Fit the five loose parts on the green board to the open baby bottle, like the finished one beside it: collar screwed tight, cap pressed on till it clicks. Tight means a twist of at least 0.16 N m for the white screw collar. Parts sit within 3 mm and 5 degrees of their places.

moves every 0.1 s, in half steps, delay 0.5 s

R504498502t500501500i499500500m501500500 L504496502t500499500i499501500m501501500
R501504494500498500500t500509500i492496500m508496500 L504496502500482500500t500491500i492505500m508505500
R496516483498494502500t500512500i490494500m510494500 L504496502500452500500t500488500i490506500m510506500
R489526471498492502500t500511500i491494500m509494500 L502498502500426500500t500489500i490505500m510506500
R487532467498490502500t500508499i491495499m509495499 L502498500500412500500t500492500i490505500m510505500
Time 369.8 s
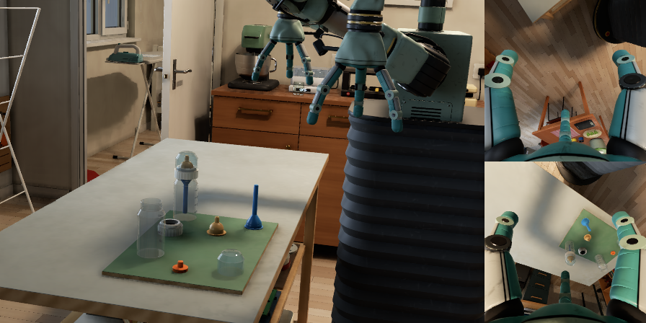C513 R529548687500600500478500402142t500418647i571541647m429541647e543503755 L552548538500600500522500598142t500582647i571459647m429459647e523492602

R486534462498490502500t500506500i491495500m509495500 L502498500500408500500t500494500i490505500m510505500
R484538458498488502500t500505500i491495500m509495500 L504498500500406500500t500495500i490506500m510505500
R483542454498486504500t500506500i490494500m510494500 L504496502500424500500t500495500i491506500m509506500
R483544452496486504500t500507500i490494500m510494500 Lt500493500i490506500m510506500
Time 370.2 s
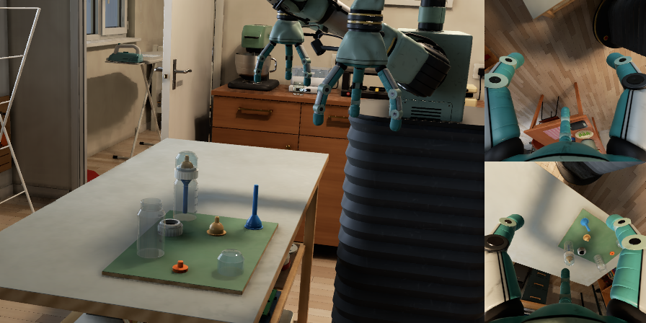C513 R528550685500600499481499402125t500429647i561535647m439535647e542505753 L552548538500600500501500600125t500571647i561465647m439465647e524491602

R483546452496486504500t500508500i490494500m510494500 L504496502498480500500t500492500i490506500m510506500
R481544452496486504500t500508500i490494500m510494500 Lt500491500i490506500m510506500
R481544454498486502500t500508500i490494500m510494500 Lt500492500i496502500m504502500
R483544454498486502500t500508500i490494500m510494500 Lt500492500i496503500m504502500
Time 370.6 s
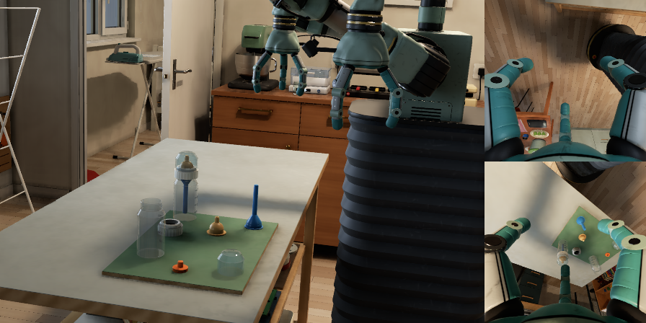C513 R525557677499600498488498401101t500438647i549528647m451528647e539509747 L552548538500600501449499586101t500563647i549472647m451472647e524490602

R483546454498488502500t500508500i489494500m511494500 Lt500492500i497502500m503502500
R484550456496488504500t500511500i489494500m511494500 Li499500500m501500500
R484552460496488504500t500512500i489494500m511494500 Lt500492498i487507497m513508497
R486554462496488504500t500512500i495497500m505497500 Lt500496500i499501500m501501500
